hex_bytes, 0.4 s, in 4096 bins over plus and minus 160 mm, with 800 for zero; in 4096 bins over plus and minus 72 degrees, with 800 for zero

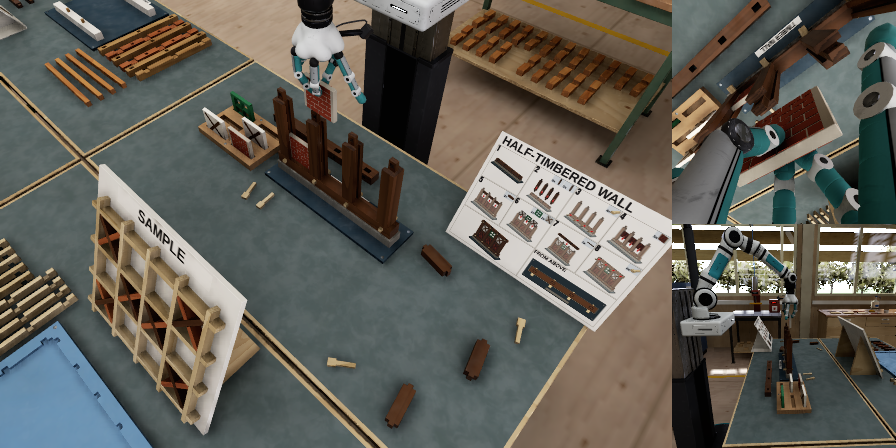R -42 614 820, -1 100 0, -70 -1 -72, 9, tips 0 -13 147, 96 -31 143, 7 10 146, -7 10 147, -96 -31 143. Base. Camera 1007, -1 81 59, 100 1 0

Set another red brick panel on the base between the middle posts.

95276C8848098017E6FFF800800800800800800800800800800800800800800800800800800
